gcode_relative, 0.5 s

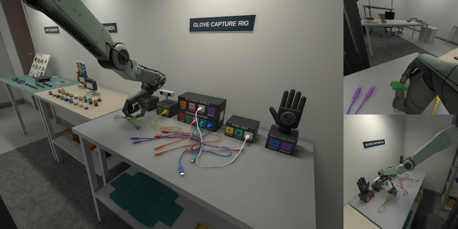R 506 102 69, -40 -28 -88, -61 80 2, 6, tips 23 38 129, 24 72 131, 8 54 75, -13 52 68. Base. Camera -70 -559 467, 74 53 -40, 59 -81 1

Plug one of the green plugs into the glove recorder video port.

G91 G1 X29.0 Y-35.9 Z27.3 A-6.1 B-0.8 C-40.3 S0.0
